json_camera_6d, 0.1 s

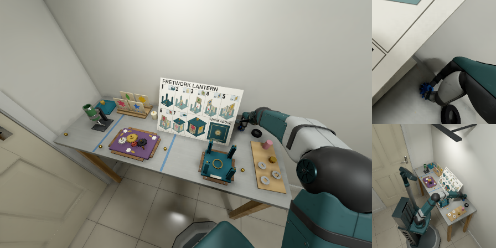R 332 15 774, 0 65 76, 23 -74 64, 4, tips 15 33 124, 15 61 125, 7 44 67. Base. Head 56 49. Camera 622, 0 -66 -76
{"arm": {"position": [0.332, 0.015, 0.774], "rotation": [-0.974, -0.171, 0.149, 0.227, -0.736, 0.638], "gripper": 0.004, "thumb": [0.015, 0.033, 0.124], "index": [0.015, 0.061, 0.125], "middle": [0.007, 0.044, 0.067]}, "base": [0.000, 0.000, 0.000], "head": [0.984, 0.856]}

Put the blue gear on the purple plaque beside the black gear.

{"arm": {"position": [0.327, 0.014, 0.743], "rotation": [-0.974, -0.171, 0.149, 0.227, -0.736, 0.637], "gripper": 0.000, "thumb": [0.016, 0.042, 0.121], "index": [0.017, 0.052, 0.123], "middle": [0.007, 0.044, 0.064]}, "base": [0.000, 0.000, 0.000], "head": [0.981, 0.856]}
